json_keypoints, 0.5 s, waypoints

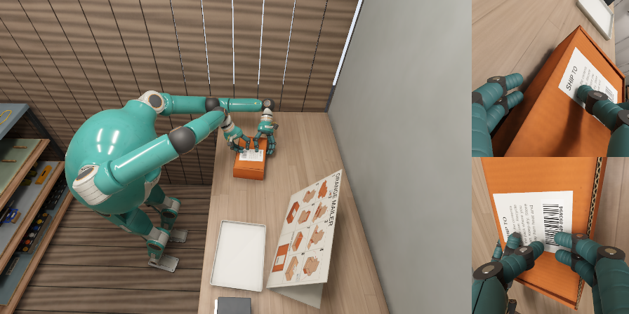R 503 225 90, 46 5 -88, -88 -6 -47, 12, tips 0 -16 146, 12 13 145, -12 13 146. L 599 253 63, 3 -81 -59, -76 -40 51, 63, tips 0 41 146, 12 -39 147, -12 -40 146. Base. Camera 628 -643 1030, -12 65 -75, 98 18 -1
{"right": {"points": [447.7, 220.0, 196.0, 517.4, 226.4, 97.3, 489.4, 224.5, 82.5], "thumb": [0.0, -16.1, 145.7], "index": [11.5, 12.6, 145.5], "middle": [-11.5, 12.8, 145.7]}, "left": {"points": [595.3, 350.0, 133.4, 566.9, 236.3, 84.3, 630.2, 269.6, 41.4], "thumb": [0.0, 40.8, 145.8], "index": [11.5, -39.4, 146.9], "middle": [-11.5, -39.9, 146.3]}, "base": [0.0, 0.0, 0.000]}

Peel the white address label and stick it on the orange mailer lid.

{"right": {"points": [448.9, 219.4, 195.8, 521.6, 226.0, 98.7, 487.6, 223.6, 80.7], "thumb": [0.0, -16.6, 144.9], "index": [11.5, 19.2, 148.7], "middle": [-11.5, 19.5, 148.1]}, "left": {"points": [590.1, 369.8, 188.2, 561.8, 256.3, 138.5, 625.2, 289.8, 95.9], "thumb": [0.0, 40.7, 145.8], "index": [11.5, -39.8, 146.9], "middle": [-11.5, -40.6, 146.7]}, "base": [-0.1, 0.0, 0.000]}
